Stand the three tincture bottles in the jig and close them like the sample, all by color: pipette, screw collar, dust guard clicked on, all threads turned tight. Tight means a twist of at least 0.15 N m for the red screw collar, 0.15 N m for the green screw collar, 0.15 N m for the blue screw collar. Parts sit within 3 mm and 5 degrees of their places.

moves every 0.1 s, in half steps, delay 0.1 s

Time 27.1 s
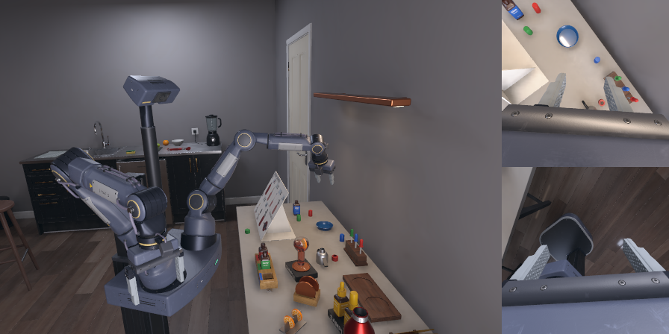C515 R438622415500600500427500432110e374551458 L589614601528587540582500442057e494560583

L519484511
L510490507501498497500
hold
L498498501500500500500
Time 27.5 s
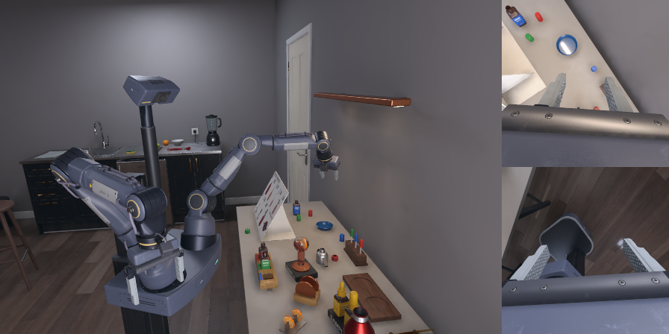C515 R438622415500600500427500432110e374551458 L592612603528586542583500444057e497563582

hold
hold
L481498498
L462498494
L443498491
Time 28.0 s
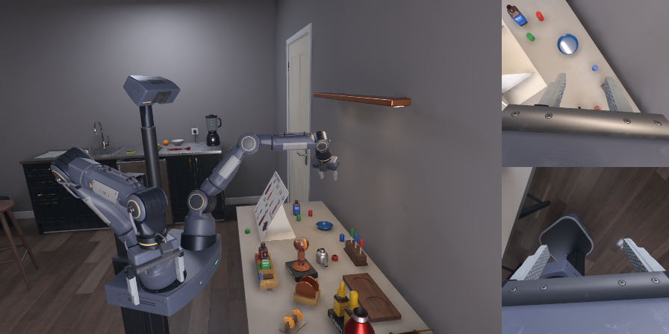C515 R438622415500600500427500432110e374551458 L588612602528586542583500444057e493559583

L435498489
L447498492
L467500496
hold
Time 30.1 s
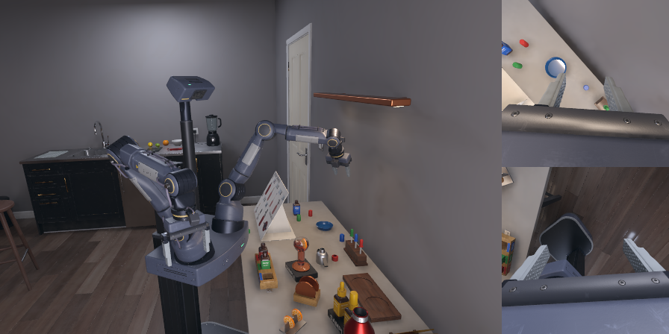C515 R449622451500600500419500442110e391551502 L611612617533587537575500434057e516553614

hold
hold
hold
hold
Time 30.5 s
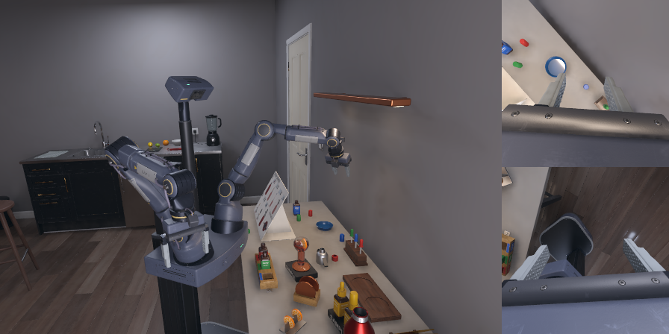C515 R449622451500600500419500442110e391551502 L611612617533587537575500434057e516553614

hold
L497500502
L491506513498498501500
L484514527497494502500
L472528549493488504500
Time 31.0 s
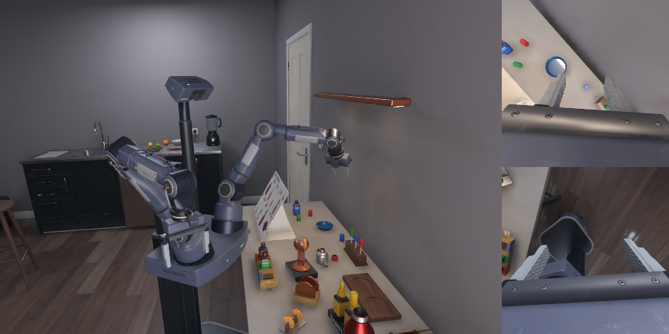C515 R449622451500600500419500442110e391551502 L610613618532587537576500435057e515552616

L464540566491482508500
L458548575489480509500
L455550579488480508500
L454548580487480506500
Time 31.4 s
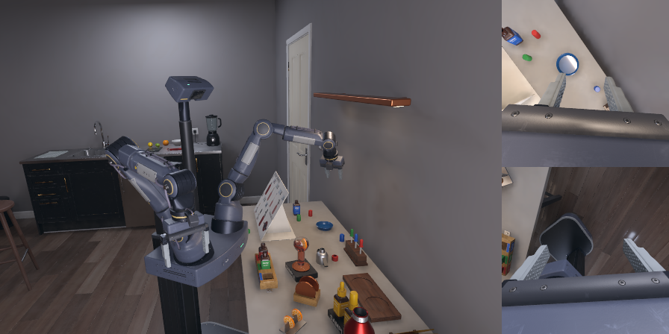C515 R449622451500600500419500442110e391551502 L602623633522591535584500445057e513552622

L452548578487480506500
L454548577488480508500
L454550580488478508500
L455550579489480505500
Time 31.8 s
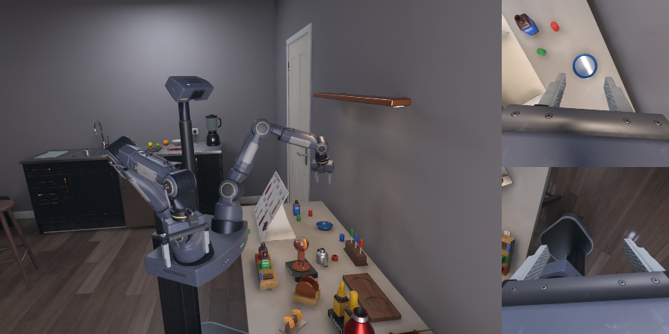C515 R449622451500600500419500442110e391551502 L594632648514595529590500457057e511552626

L456548576488480503500
L456546576486480504500
L457548577486480504500
L459548574488480503500
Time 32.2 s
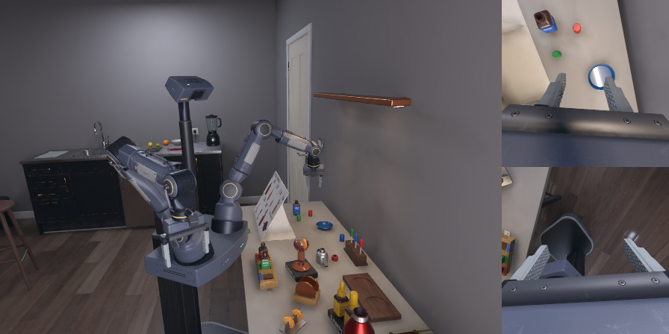C515 R449622451500600500419500442110e391551502 L584644665506597522596500472057e512554632

L458550575488480503500
L459550576487480501500
L459554576487480501500
L458554572487480501500
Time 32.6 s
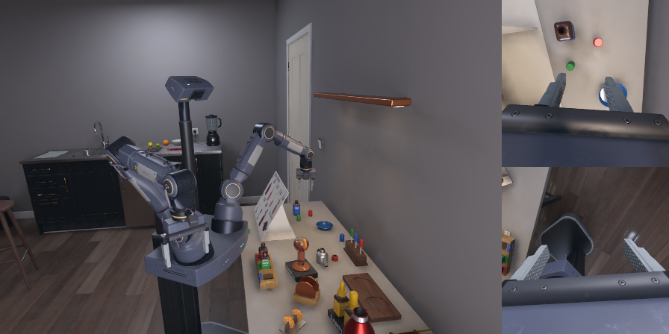C515 R449622451500600500419500442110e391551502 L574656684501599511599500489057e517561641

L462552567488480500500
L471546554490484499500
L477540538492488498500
L485532521494492499500
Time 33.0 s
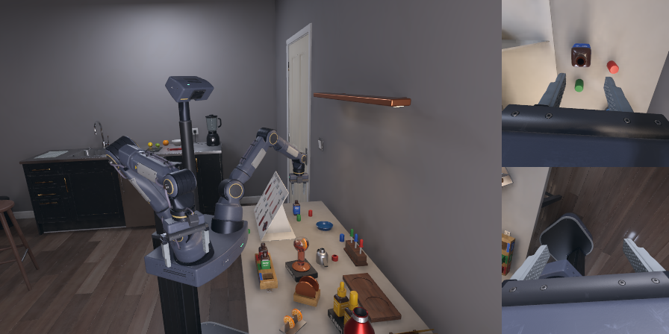C515 R449622451500600500419500442110e391551502 L567668697500600502600500503057e520569650

L494520509
L498510501500498500500
hold
hold
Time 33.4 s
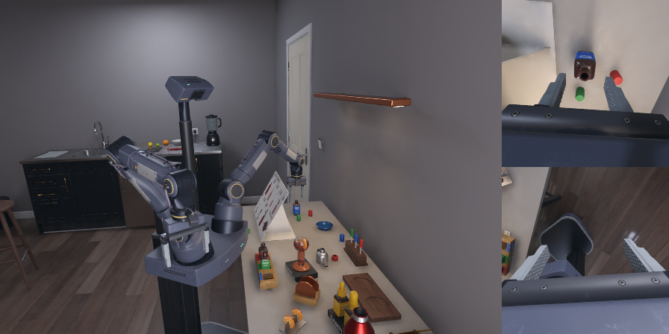C515 R449622451500600500419500442110e391551502 L566672699500600500600500506057e521571651

hold
L496508498
L496522498
L498538497500502500500
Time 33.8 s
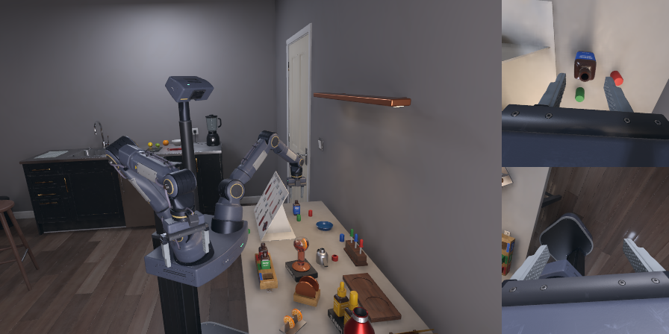C515 R449622451500600500419500442110e391551502 L566675699500600500600500506057e522572651

L498548497
L497548499
L497542499
L499530498
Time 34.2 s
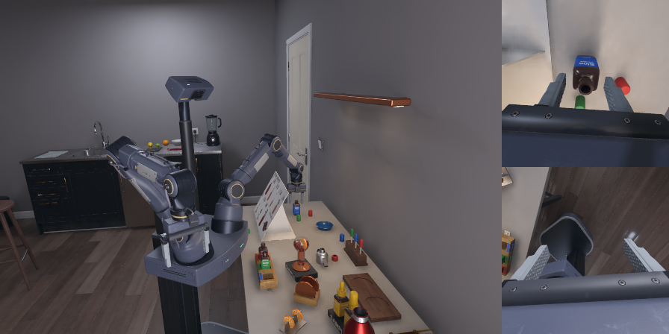C515 R449622451500600500419500442110e391551502 L566684699500600500600500505057e524576653

L500516500
L499506498
hold
hold
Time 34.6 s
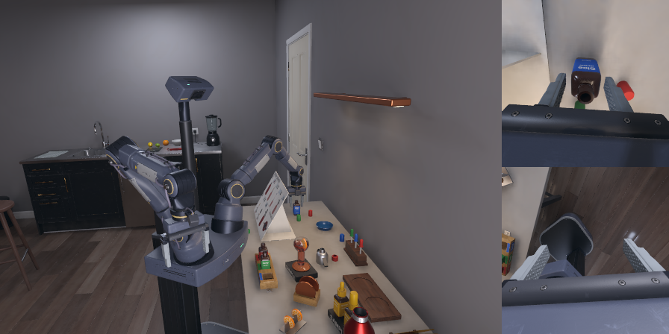C515 R449622451500600500419500442110e391551502 L566688699500600500600500505057e526578654

L498498501500500500460
L498498501500500500460
L498498501500500500460
hold
L497498499500500500460
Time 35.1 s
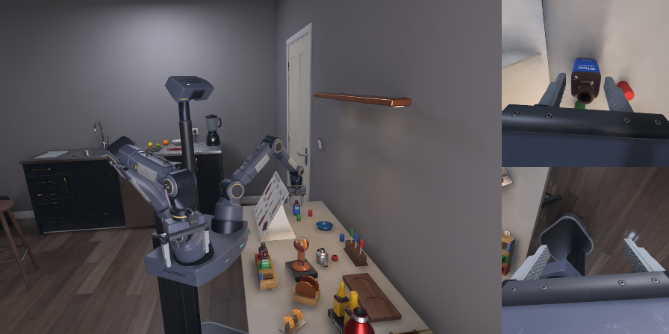C515 R449622451500600500419500442110e391551502 L566688699500600500600500505051e526578654

L497498499500500500460
hold
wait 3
L499482498500502500500
L499460498500508500500
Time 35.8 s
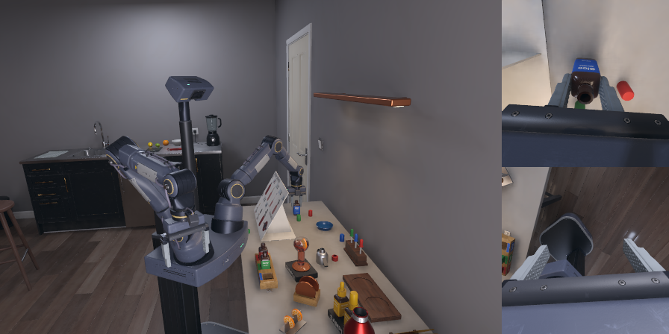C515 R449622451500600500419500442110e391551502 L566687699500600500600500505040e526578654

L499430498500522500500
L499404498500534500500
L497392495500540500500
L497394488500542500500
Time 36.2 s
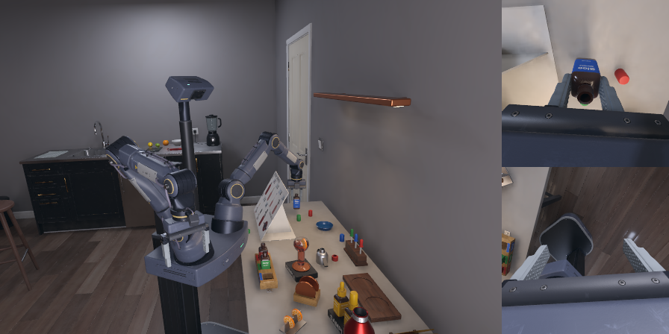C515 R449621451500600500419500442110e391551502 L566674699500600500599500490040e521571652

L495408466500542500500
L490424440500542500500
L489450417500542500500
L487474399500542500500
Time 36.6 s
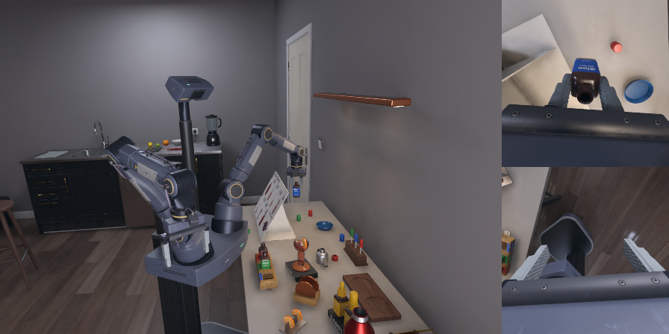C515 R449622451500600500419500442110e391551502 L564652689500600501589500454040e509557644

L486492393498542501500
L486498393498544501500
L485500395500542500500
L485500391500544500500
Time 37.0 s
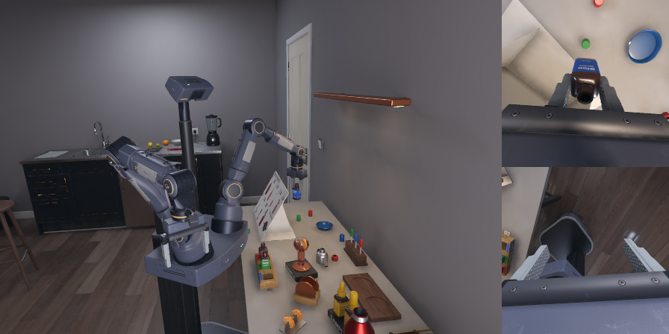C515 R449622451500600500419500442110e391551502 L562651666500600500569500428040e500550638

L486500393500544500500
L488500396498542501500
L486500393498542501500
L485500395500542500500
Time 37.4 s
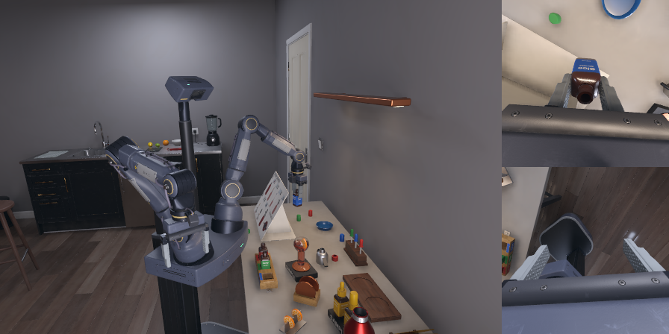C515 R449622451500600500419500442110e391551502 L559651645500600501545501411040e495548636

L485500391499544498500
L484500394497542499500
L478502395498542501500
L474502396500542500500
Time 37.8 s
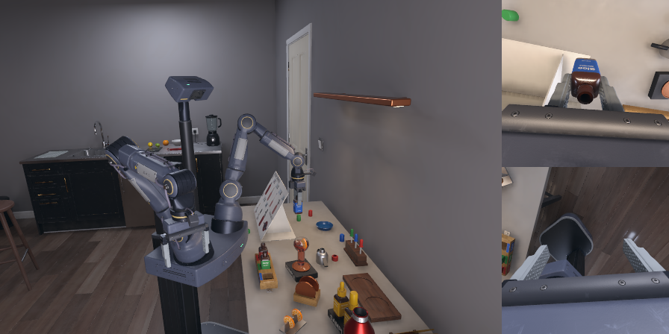C515 R449622451500600500419500442110e391551502 L556652618500600500510500401040e494547634

L468500397500542500500
L461500402498542501500
L453500404498544501500
L450500406500544500500e518504491
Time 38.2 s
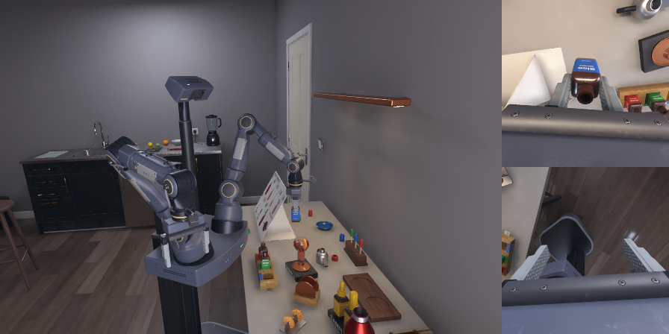C515 R449622451500600500419500442110e391551502 L548652596500600500477500403040e497547631

L446500404500544500500
L448502407498542501500
L448500407498542501500
L448500407498542501500
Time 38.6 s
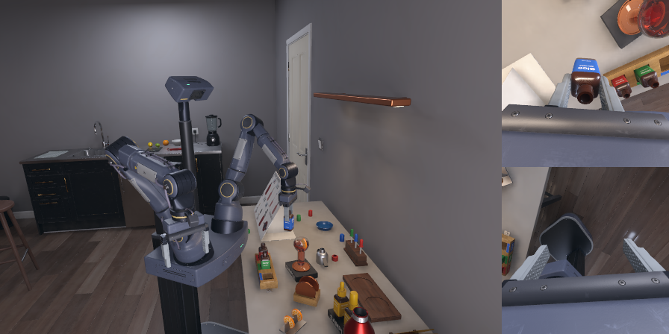C515 R449622451500600500419500442110e391551502 L538653577500600500450501414040e501548628

L448500407500542500500
L447502406500544500500
L446502409498542501500
L448502407498542501500
